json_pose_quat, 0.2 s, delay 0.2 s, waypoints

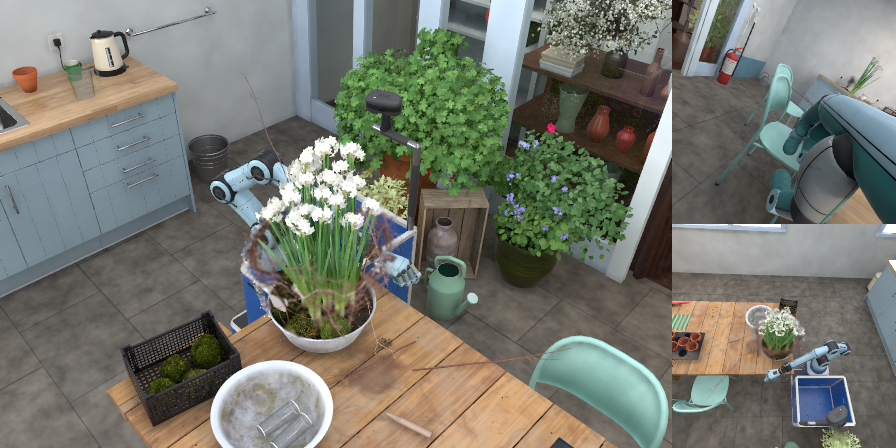R 42 562 790, -21 36 -91, -23 89 40, 11, tips 20 36 128, 21 77 129, 7 52 89, -12 48 79, -25 46 71. Camera 1387 1599 2360, -54 -58 -61, -73 69 0
{"arm": {"position": [0.042, 0.562, 0.790], "rotation": [0.079, 0.134, -0.968, -0.198], "gripper": 0.011, "thumb": [0.020, 0.036, 0.128], "index": [0.021, 0.077, 0.129], "middle": [0.007, 0.052, 0.089], "ring": [-0.012, 0.048, 0.079], "little": [-0.025, 0.046, 0.071]}}

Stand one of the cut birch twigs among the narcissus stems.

{"arm": {"position": [0.034, 0.596, 0.771], "rotation": [0.033, 0.161, -0.968, -0.188], "thumb": [0.020, 0.035, 0.127], "index": [0.021, 0.077, 0.130], "little": [-0.025, 0.046, 0.072]}}
